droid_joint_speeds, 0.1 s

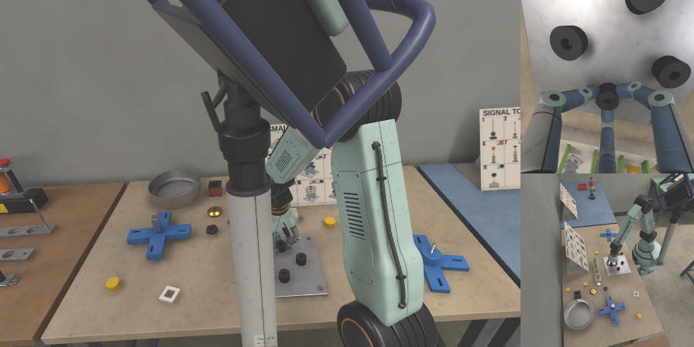R joints -25 10 125 -16 33 -37, 338 144 30, 7 -5 -100, 26 97 -3, 25, tips 0 -20 146, 18 10 145, -17 10 146. Torso joints 160. Base. Camera -324 196 718, 84 0 -54, -3 -100 -5

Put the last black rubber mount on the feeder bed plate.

[0.00, 0.00, 0.00, 0.00, 0.00, 0.00, 0.79, 0.000, -0.024, 0.001, 0.022, 0.011, 0.001, -0.014, 0.010, 0.002, 0.000, 0.000, 0.000, 0.00]
